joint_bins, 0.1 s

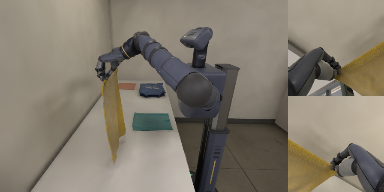R joints 117 20 -76 104 64 -101 79, 522 -15 1300, 33 -1 -95, 94 -3 33, 0, tips 15 40 124, 23 52 126, 7 52 126, -13 47 122, -28 49 110. L joints 131 57 -92 114 77 -79 57, 527 221 1299, 33 -1 -95, -94 4 -33, 0, tips 14 -40 125, 21 -52 126, 6 -54 127, -13 -46 122, -28 -49 109. Torso joints 709. Base. Camera 355 900 1487, 0 -93 -38, -100 0 0

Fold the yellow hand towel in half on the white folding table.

130 127 130 124 129 127 125 0 128 128 128 128 128 128 128 128 128 128 128 128 128 128 128 130 126 130 124 131 126 125 0 128 128 128 128 128 128 128 128 128 128 128 128 128 128 128 128 128 128 128
